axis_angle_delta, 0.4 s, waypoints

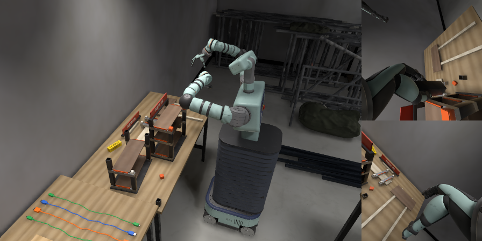R 467 -310 470, -1 0 -100, 100 0 -1, 81, tips 13 -10 103, 18 89 104, 3 90 105. L 456 -75 351, 32 30 -90, -68 73 0, 20, tips 12 -23 104, 18 -55 105, 3 -56 105. Base. Camera -44 1536 1336, 27 -76 -59, -94 -34 1

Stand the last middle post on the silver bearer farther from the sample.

right position: 0.0 0.1 0.0; rotation: -0.61 -0.71 -0.35 0.2
left position: 1.7 9.2 5.5; rotation: 0.00 0.00 1.00 7.3; gripper: 0.6; thumb: 0.3 -1.6 -0.4; index: -0.1 1.1 -0.4; middle: 0.0 0.4 -0.1
base: 0.0 0.0 0.0
